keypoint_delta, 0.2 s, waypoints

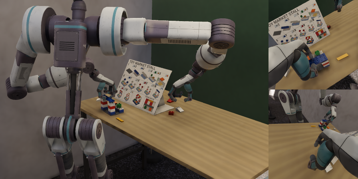R 275 704 1864, 0 99 -13, -98 2 17, 23, tips 24 28 133, 25 89 135, 9 54 93. L -169 733 1995, 4 99 -16, -83 -6 -56, 13, tips 25 -34 134, 26 -80 136, 9 -56 78. Base. Camera 826, 0 32 95, 100 0 0

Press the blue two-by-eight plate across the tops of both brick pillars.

R500500501496500500505500498t500500501i500500500m500500500 L500504500511501507489499493t501488495i502511495m500500500 B500500500
